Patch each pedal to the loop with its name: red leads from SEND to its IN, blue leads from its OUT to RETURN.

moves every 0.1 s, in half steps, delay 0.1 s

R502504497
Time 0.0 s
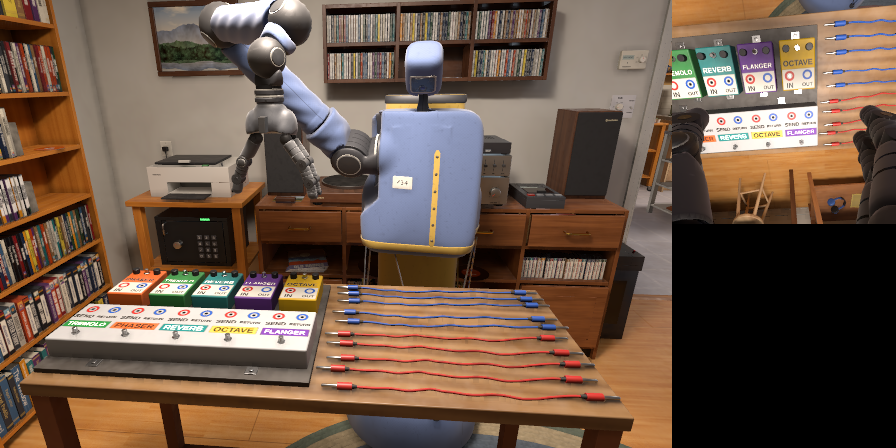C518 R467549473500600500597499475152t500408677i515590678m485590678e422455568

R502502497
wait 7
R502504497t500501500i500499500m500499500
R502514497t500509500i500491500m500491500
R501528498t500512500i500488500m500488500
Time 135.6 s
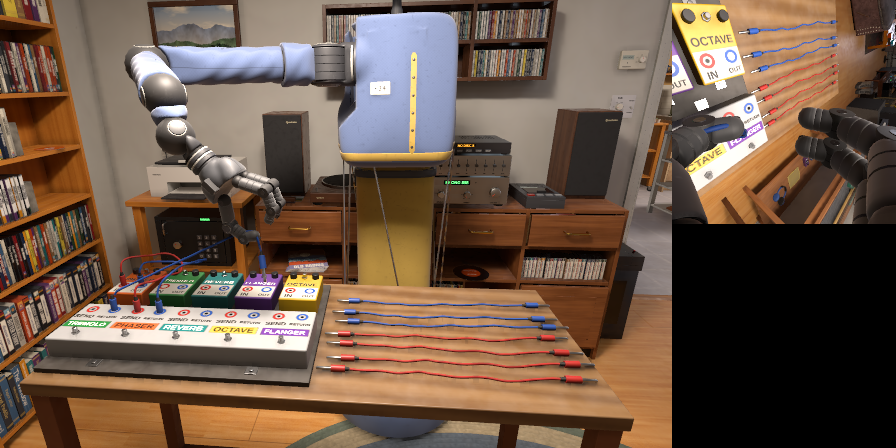C518 R460565460571569486562429466039t500461661i515523660m485523660e373477573

Rt500521495
Rt500527493
R530496493t500529493
Rt500530492
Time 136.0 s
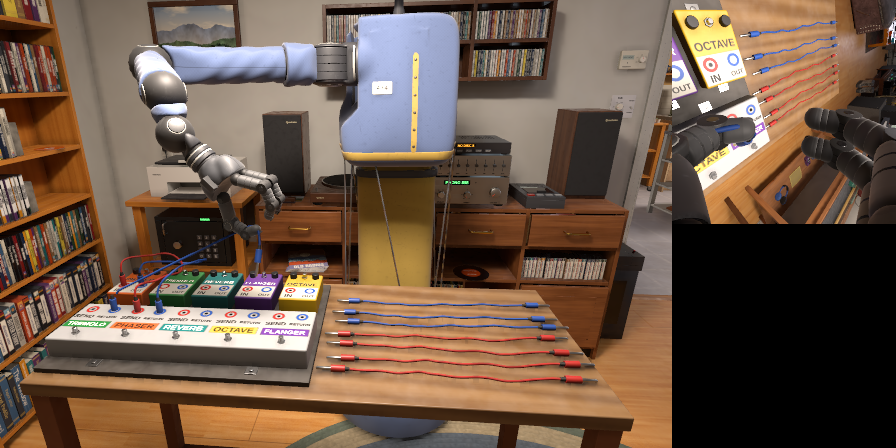C518 R464565460570570486563430466045t500461660i515528660m485528660e373478573

R529494499t500529492
R531494500
R532494498t500526491
R532494498
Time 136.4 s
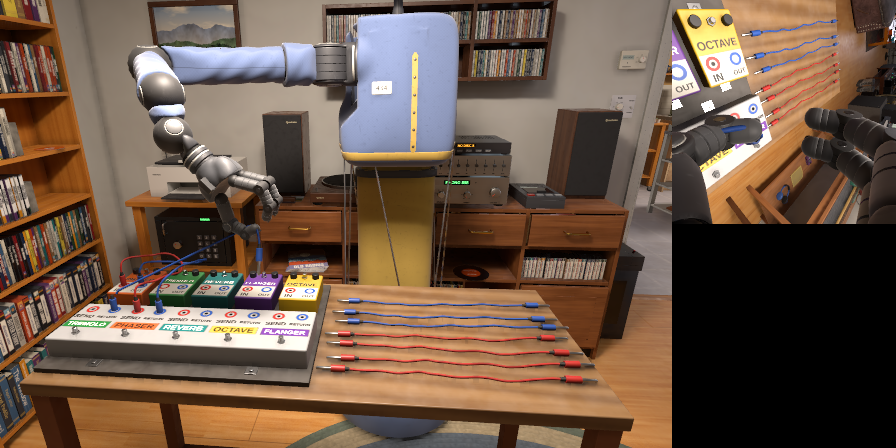C518 R462565460570570486563430465038t500468659i515528660m485529660e373478573

R530494497t500525492
hold
R530494497
R529494499
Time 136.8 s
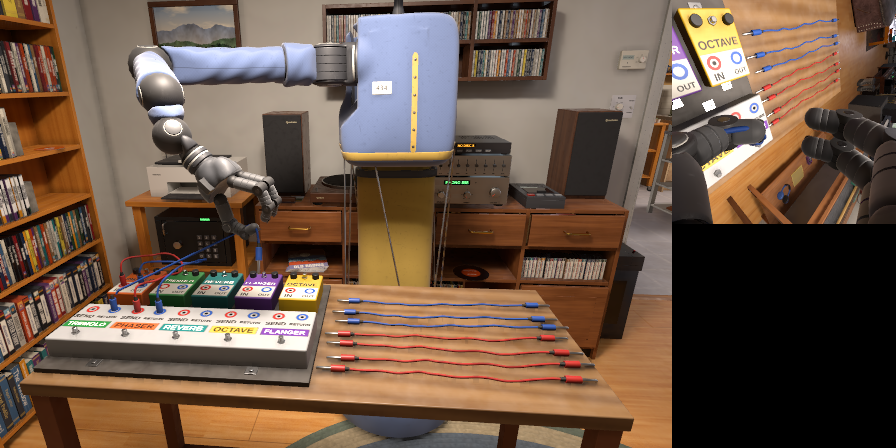C518 R462566460570570486563430465035t500471658i515528660m485529660e373478573

hold
R532494498t500521494
Rt500520494
Rt500519494
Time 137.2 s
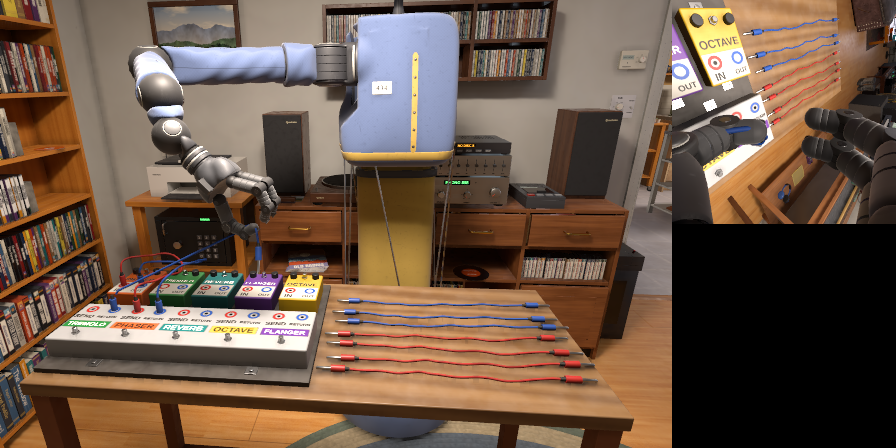C518 R461566460570570485563430465034t500472658i515528660m485529660e373478574

R530494497
R522502495
R513510494t500518494
R506520490
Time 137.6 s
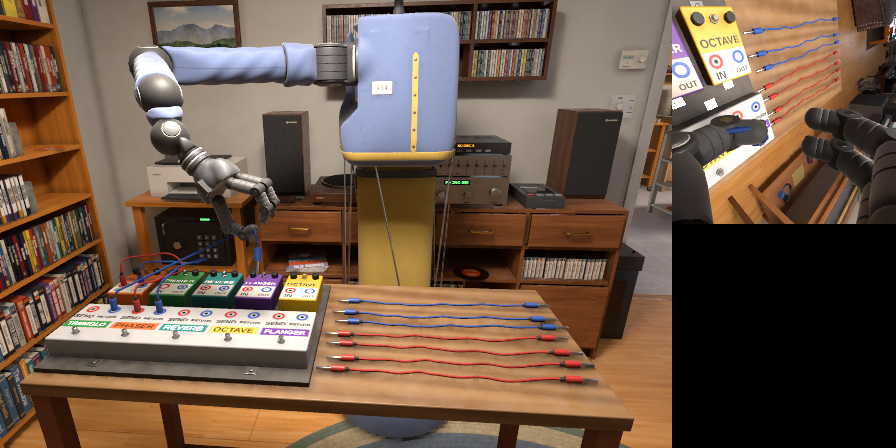C518 R461567459570570485563431465032t500474657i515528660m485529660e373478573

R500526484t500515496
R500534477t500511497
R500540472t500507499
R501546468t500503500
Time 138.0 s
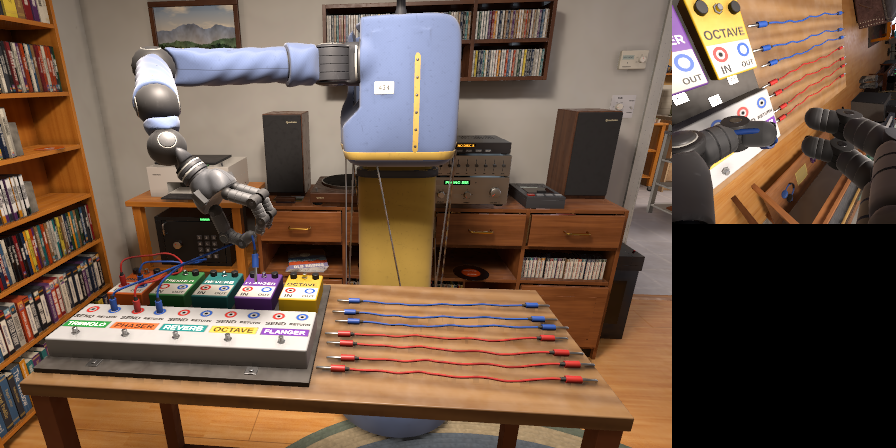C518 R459572457569570485562431463023t500483654i515528660m485529660e374481571

R500550465t500499502
R499548467t500496503e502512492
R498546468t500494503
R499542471t500493503
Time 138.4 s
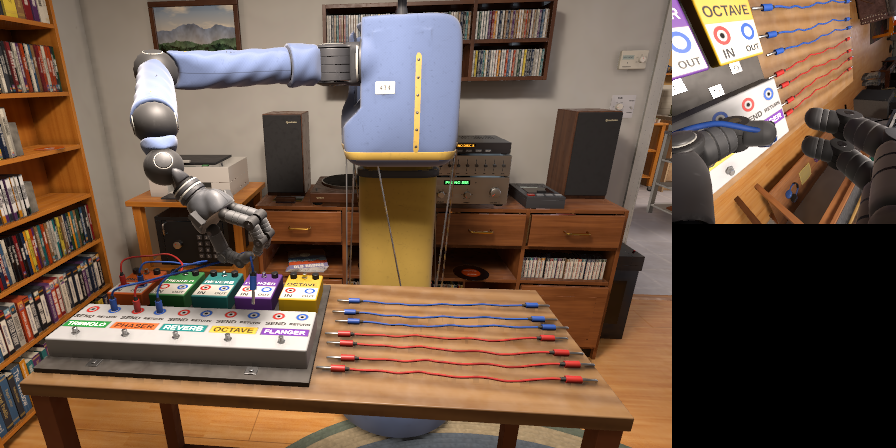C518 R458581450569570485562431462025t500481656i515528660m485529660e377484565

R500536477t500493502
R500520484t500493502
Rt500495501
Rt500496501
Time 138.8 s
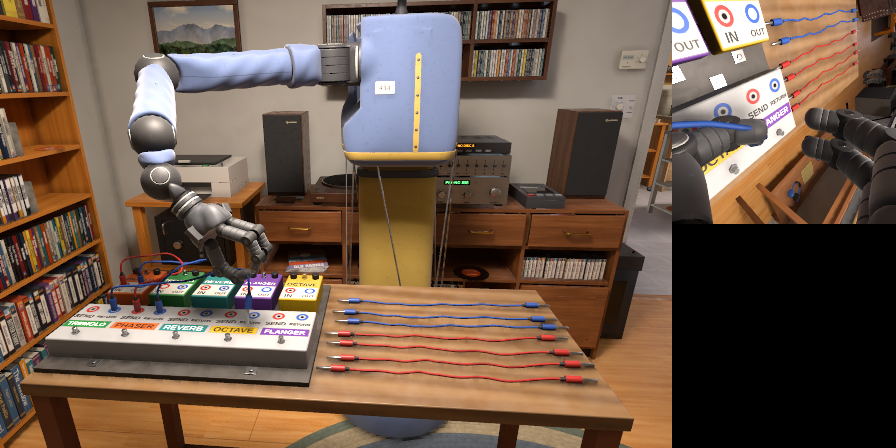C518 R457587447569570484561431461034t500472659i515528660m485529660e379487561

hold
Rt500498500
hold
Rt500500499
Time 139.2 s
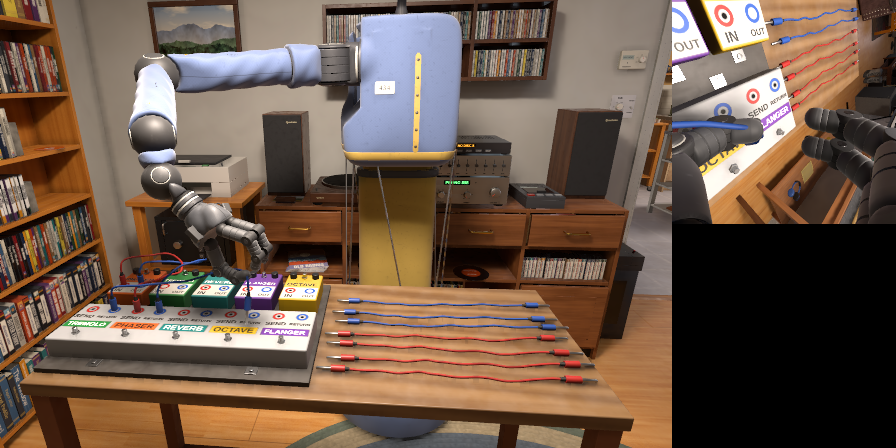C518 R457587447569571484561431461037t500469659i515528660m485529660e379487561

R502502497497498501500
R502502497493494503500
R504500498489488507500t500501500
R505500499487484511500
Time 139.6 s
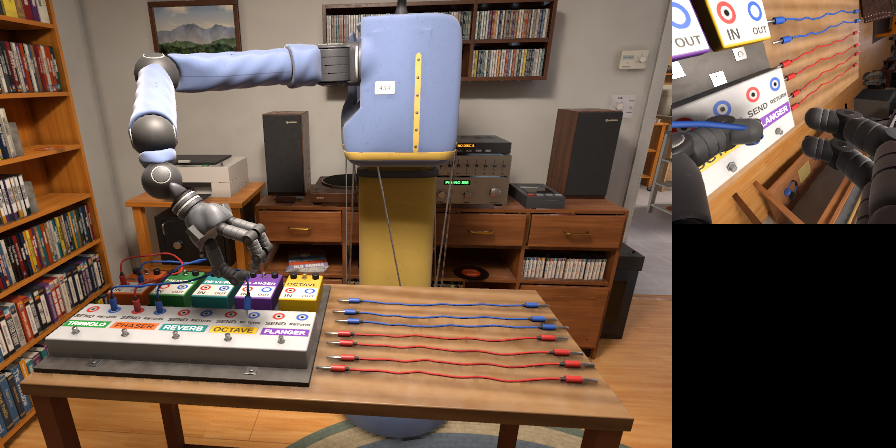C518 R457587447569571484563431464037t500469659i515528660m485529660e379486561

R505500499483478513500t500501500
R505498499478472513500t500501500
R505500499475466515500
R504500498473462518500e499464502
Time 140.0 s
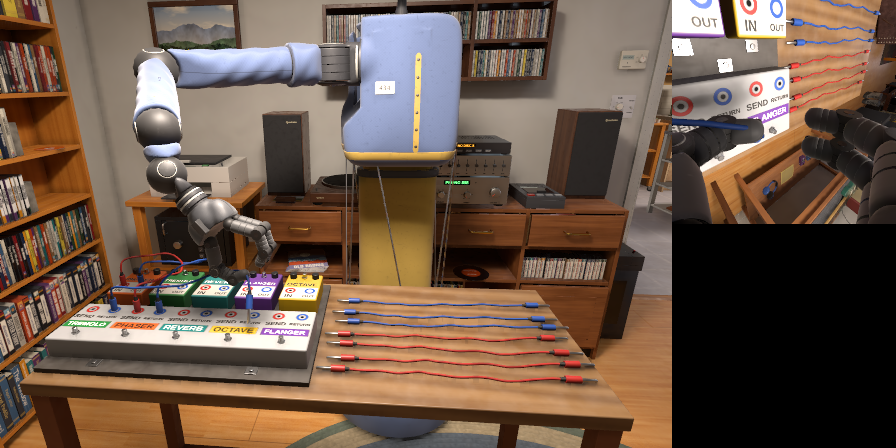C518 R458586447565574485573433484037t500469659i515528660m485529660e380483559

R503500499471458520500t500501500
R501500498469454521500
R500504500468450523500
R498504499469446524500
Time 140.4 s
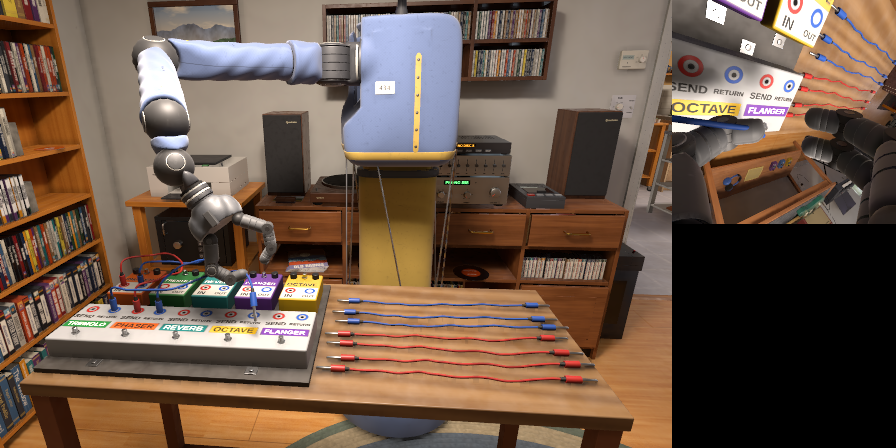C518 R458586447557581487580447527036t500470659i515528660m485529660e382476555

R497506498469444524500
R495508497469440524500e506458494
R490508497472438523500
R488506493472438523500
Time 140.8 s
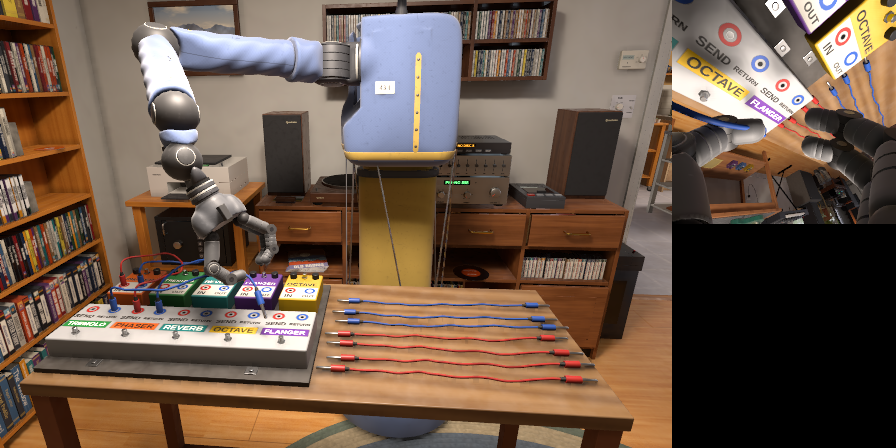C518 R457587448548587490566472569036t500470659i515528660m485529660e385469550

R488510493475436522500
R486512492478436522500e506486494
R486510489479438520500e506494494
R486512489481438519500e502502497
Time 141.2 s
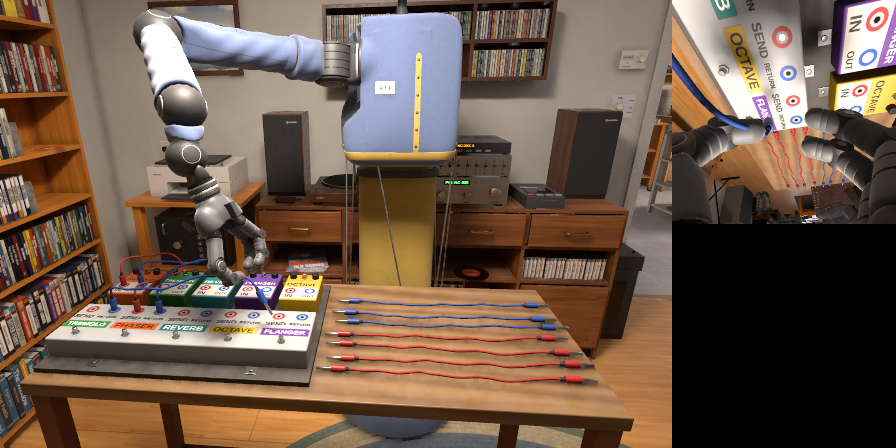C518 R454588447539592493534493594036t500470659i515528660m485529660e390463544

R488508486484440518500e508492491
R486512485486442520500e512486488
R487508483488446516500e506494494
R488508486489450514500t500499500e501502498
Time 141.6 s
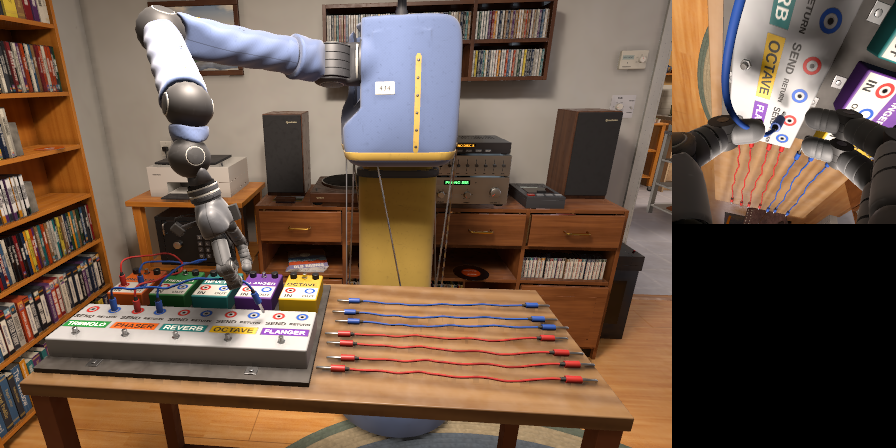C518 R449591444527596496484508598036t500471659i515528660m485529660e394461538

R489506484493456512500
R492506486494460510500e500498500
R494506487495468509500e495510504
R495506490496474507500e494508506
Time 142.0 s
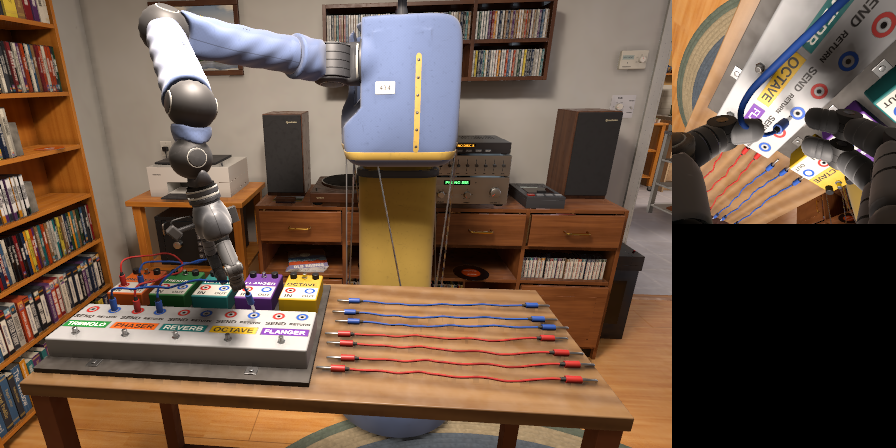C518 R447592442520598498453511588036t500470659i515528660m485529660e398461534

R498504492497482505500e492500509
R500502493498488503500
Rt500500499
hold
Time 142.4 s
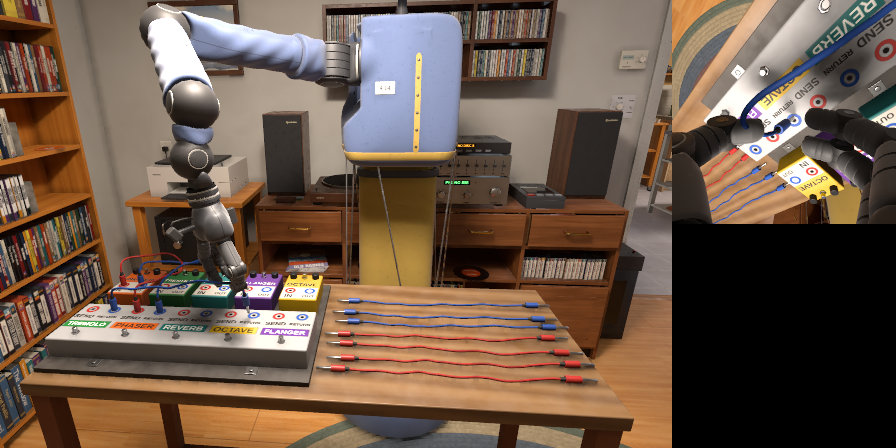C518 R446592441518598499442511581036t500470659i515528660m485529660e399462532

hold
hold
hold
R509504494
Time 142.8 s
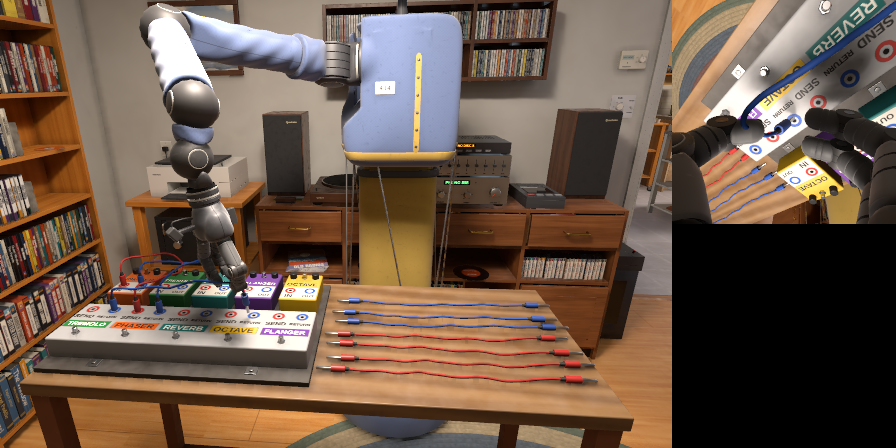C518 R446592441518598499443511581036t500470658i515528660m485529660e400462532

R514504492
R517504491t500500501
R517502491
R516502493
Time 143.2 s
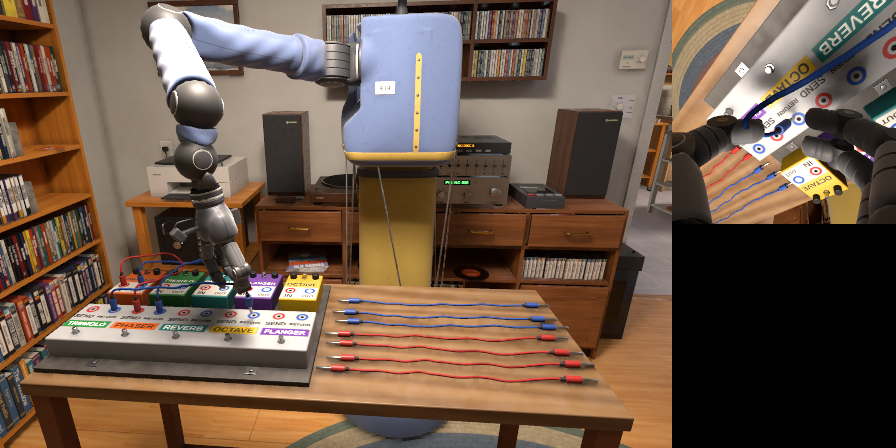C518 R448592440518598499443511581036t500470658i515528660m485529660e401462531

R514502492
R513502494
R513502494
R513502494t500498500
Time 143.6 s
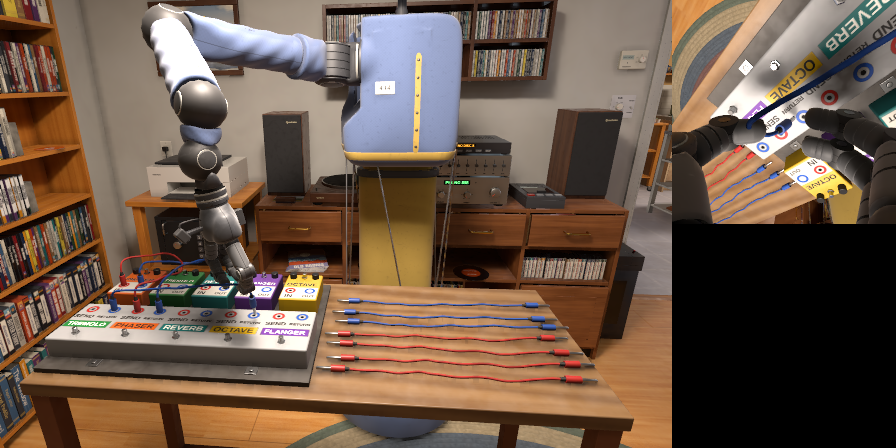C518 R450592439518598499443511581034t500472659i515528660m485529660e402462530

R511502493
R510502495t500497500
R508502495501498503500
Rt500496501
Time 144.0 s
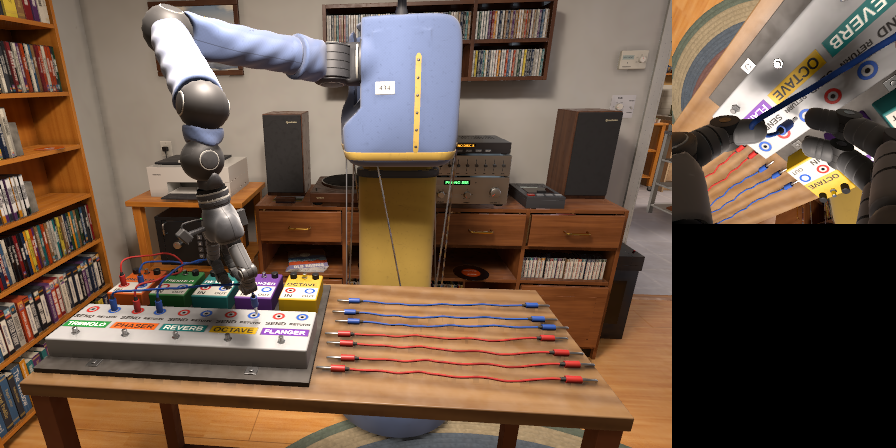C518 R451592438518598498443512581035t500471658i515529660m485529660e402462529

Rt500499500
hold
Rt500501500
R498504499
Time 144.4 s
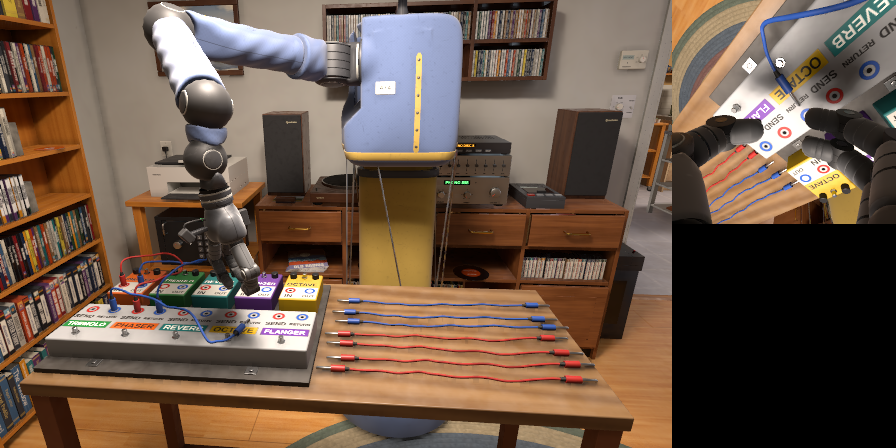C518 R452592438517599499442511581037t500469659i515529660m485529660e403462528

R498504499
hold
R501504498
hold
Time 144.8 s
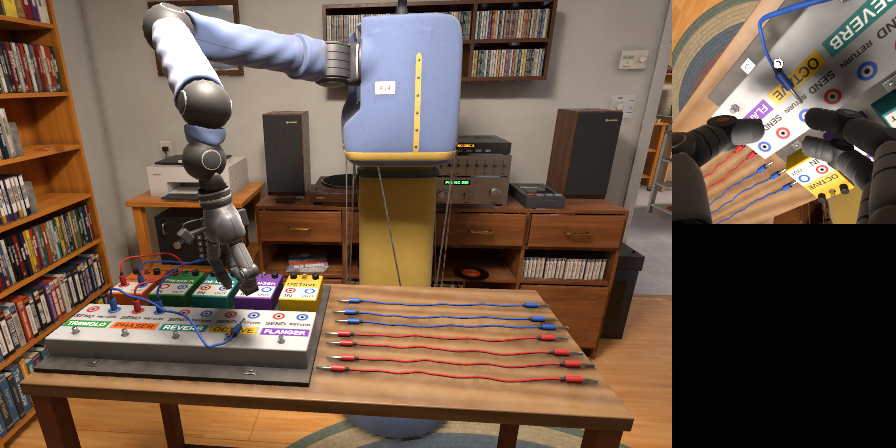C518 R451592438517599499442511581036t500470659i515529660m485529660e403462528

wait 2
R502508497499492502500
R500516496498482503500
R500524493496468507500
R500532493496456511500e502506497
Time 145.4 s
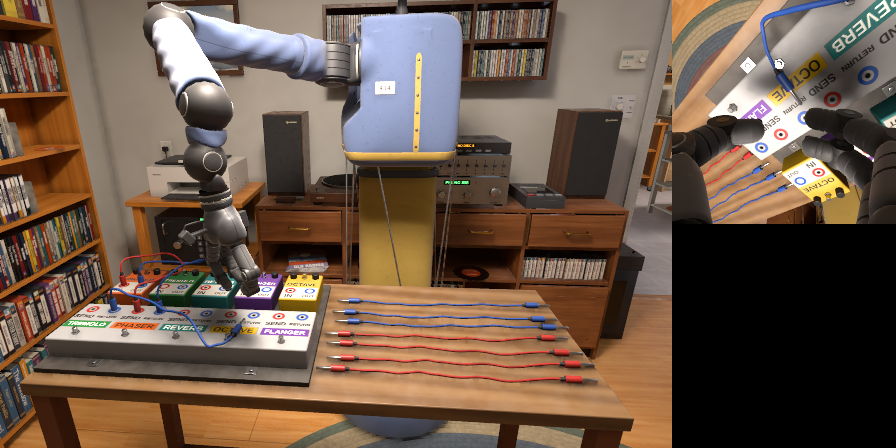C518 R451593438516599499437511577036t500470659i515529660m485529660e404462528

R500538493494446513500e503514495
R499540495496442514500e503512495
R497540493496444514500e499522497
R500536493497450512500e498518499
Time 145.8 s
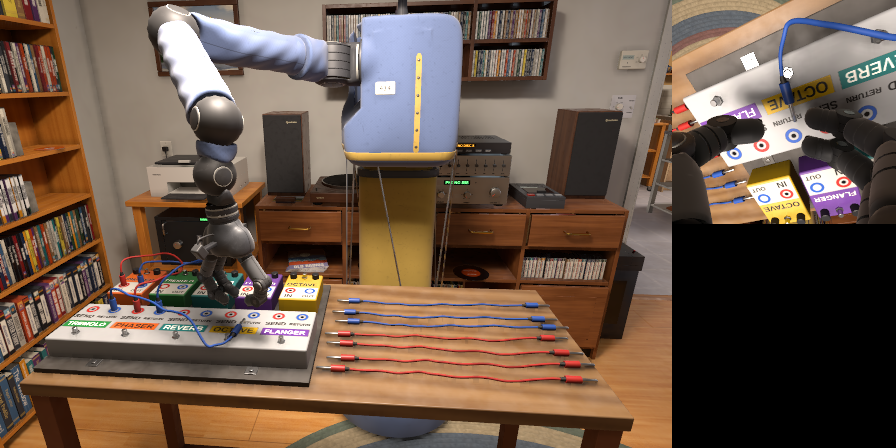C518 R450601437507600500412506548036t500470659i515529660m485529660e408464523

R499540495499464509500e497516501
R500540496501478505500
R502540497501490503500
R502536497
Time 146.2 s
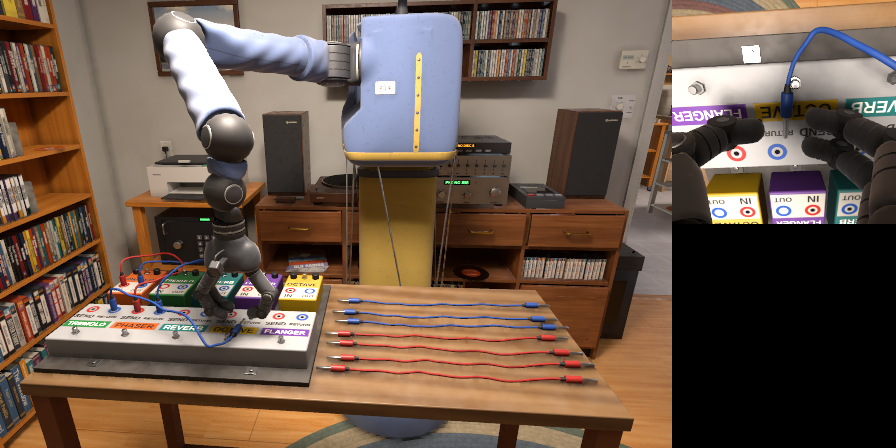C518 R450607437501600500403501523036t500470659i515529660m485529660e412469519

R503528499499502502500
R506518501500506500500
R514510504500516500500
R522506506500524500500
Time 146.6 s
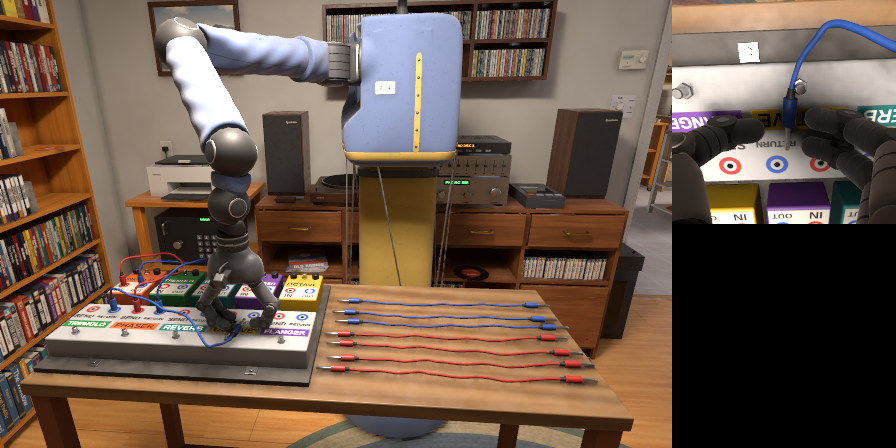C518 R450613437500600500402500521036t500470659i515529660m485529660e413472518

R526504507500526500500
R527504509500528500500
R527504509500528500500
R528502508500528500500
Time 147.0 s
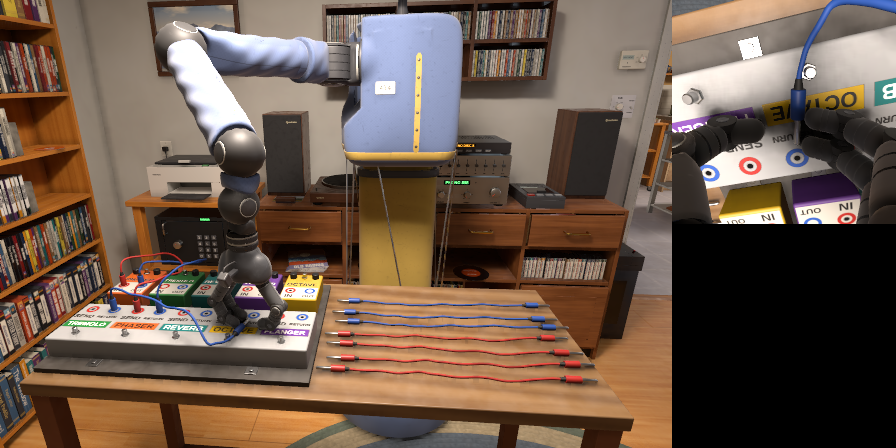C518 R455614439500600500408500540036t500470659i515529660m485529660e412474518

R526502507500526500500
R524502507500522500500
R514492504502514501500
R507482500503508499500
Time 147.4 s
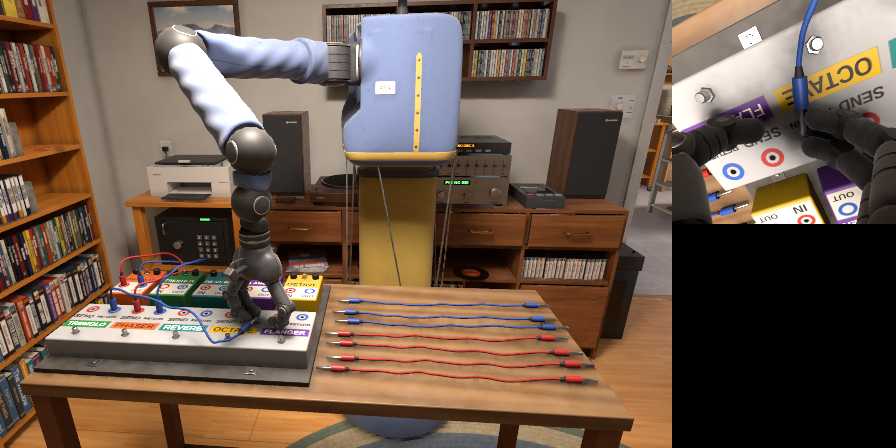C518 R460614441500600499418501557036t500470659i515529660m485529660e412476518

R500474496505504496500
R491474495510504492500
R481478489518508485500
R475488483526512481500
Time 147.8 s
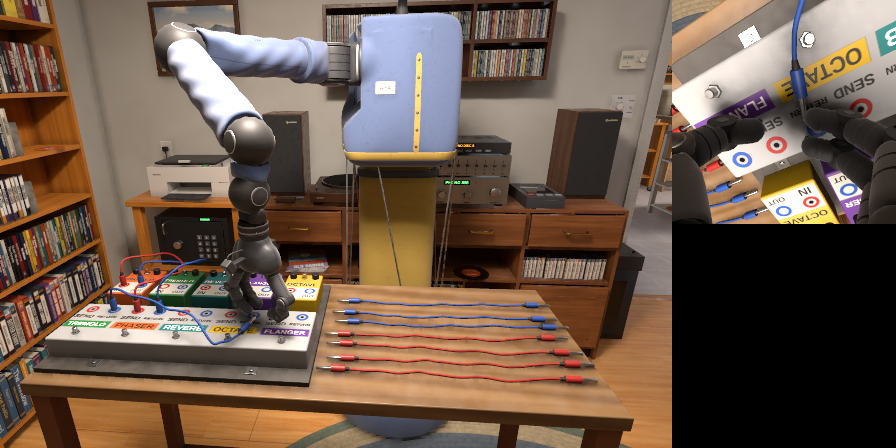C518 R461609441502600502420501560036t500470659i515529660m485529660e411474519

R477494484525512482500e506508494
R485498486517510487500e504502498
R492500493509506494500
hold
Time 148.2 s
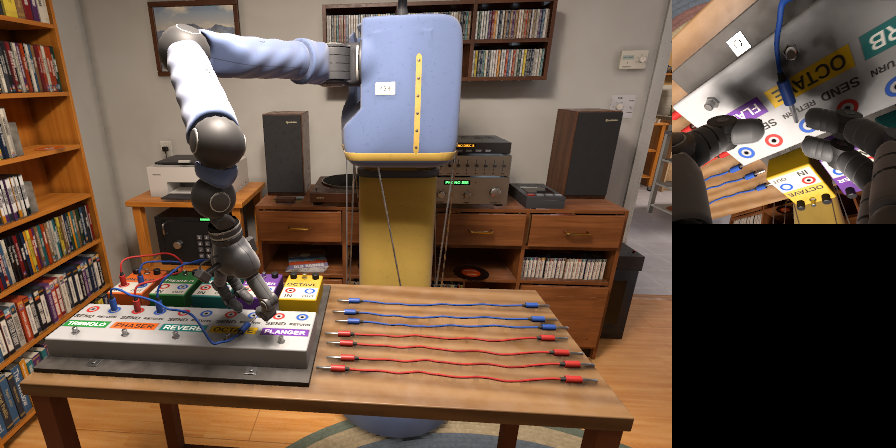C518 R456606439517597518426501567036t500470659i515529660m485529660e416476515

hold
hold
hold
hold
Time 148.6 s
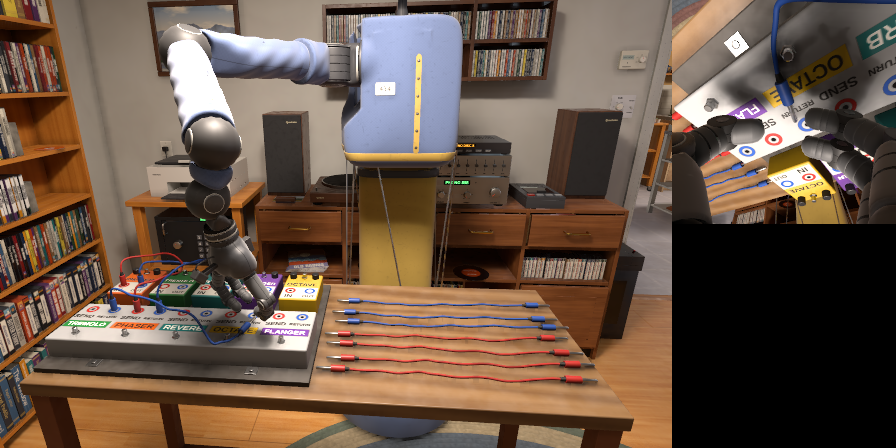C518 R455605439518597518427501568036t500470659i515529660m485529660e416476515

R503504495
hold
hold
R501504498
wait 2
R501504494500492500500t500505500i500495500m500495500
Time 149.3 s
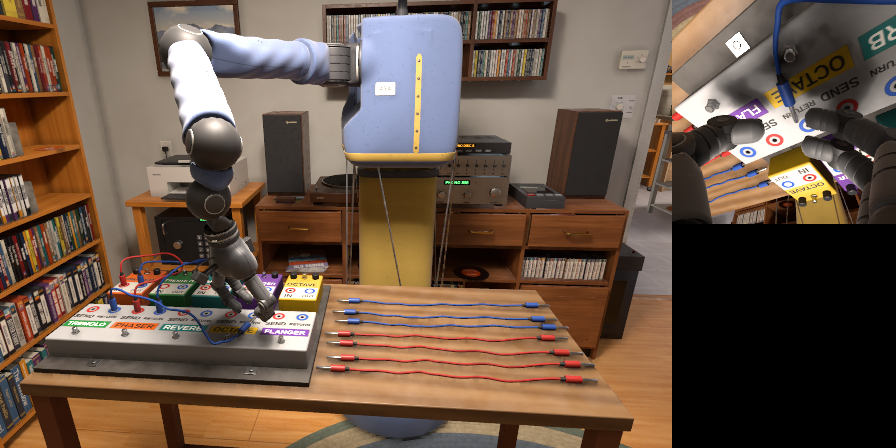C518 R456606439518597519427500568036t500470659i515529660m485529660e416476515

R498504492500482500500
R494502487502474501500i500495500m500495500
R492502486502468501500t500503500i500496500m500496500
R493502484500464500500
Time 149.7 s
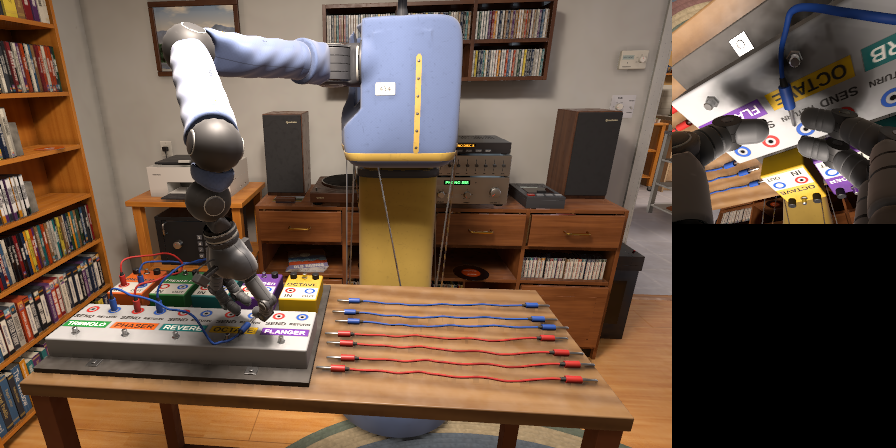C518 R455606438515597521419500559027t500474659i515524660m485524660e420475512

R490504485500466500500t500500499i500498499
R492502486502472501500t500506496i500493497m500494497
R497502489502478501500t500501499i500498499m500499499
R499504495t500505498i500496498m500495498
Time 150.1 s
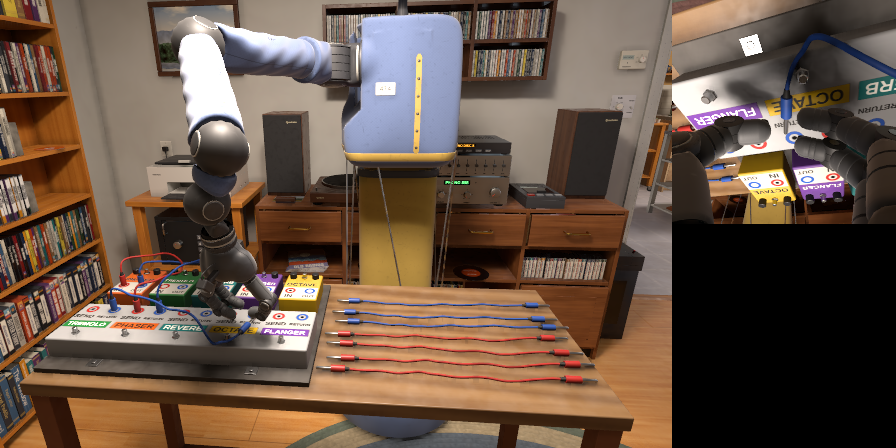C518 R452606435510596524407501538021t500477657i515520659m485521659e427472507

R499504497499496502500t500498502i500504502m500503502
hold
R502502497
hold
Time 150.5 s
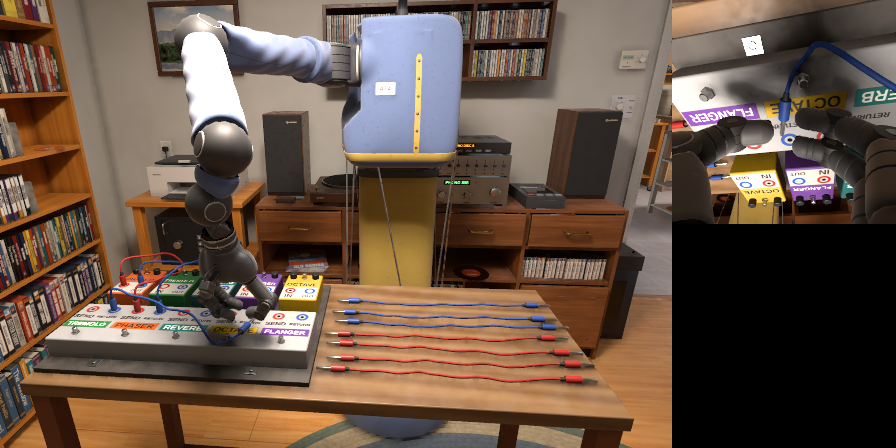C518 R452606435508597524405500533020t500478658i515520660m485520660e428472506

hold
R501516498500502500500
R501528498501504498500
R501534498
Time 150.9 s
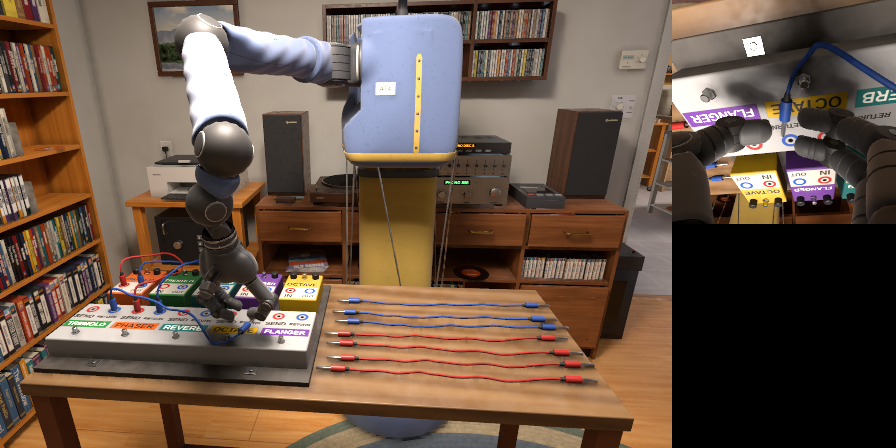C518 R452606435508597524406500533022t500477658i515522660m485521660e428472506

R501534498500502500500
R501530498
R501524498
hold
